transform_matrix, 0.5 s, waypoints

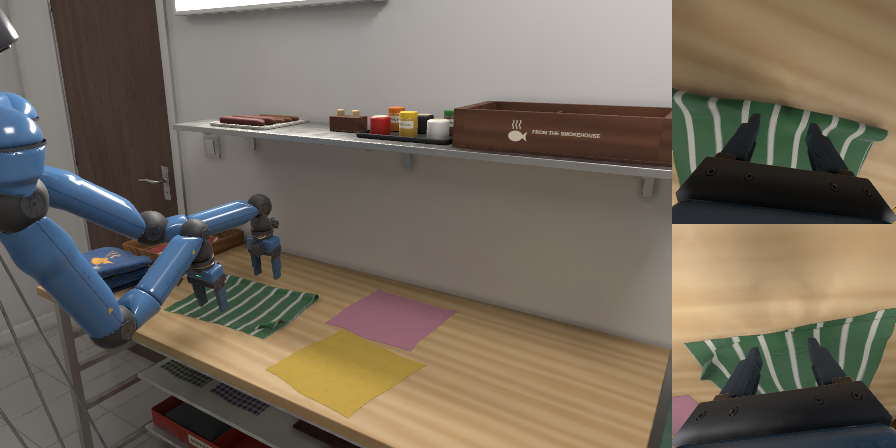R 490 74 63, 17 11 -98, -53 85 0, 64. L 706 209 60, 7 4 -100, 52 -85 1, 64. Base. Camera 132 -1301 724, 46 84 -30, 87 -48 -2
right matrix: -0.830 -0.531 0.169 0.490 -0.520 0.847 0.108 0.074 -0.201 0.002 -0.980 0.063; gripper: 0.064
left matrix: 0.850 0.522 0.072 0.706 0.520 -0.853 0.039 0.209 0.082 0.005 -0.997 0.060; gripper: 0.064
base: 0.000 0.000 0.000

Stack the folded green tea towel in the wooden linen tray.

right matrix: -0.808 -0.564 0.170 0.496 -0.554 0.826 0.103 0.088 -0.198 -0.011 -0.980 0.016
left matrix: 0.846 0.529 0.070 0.703 0.527 -0.849 0.038 0.220 0.080 0.005 -0.997 0.015
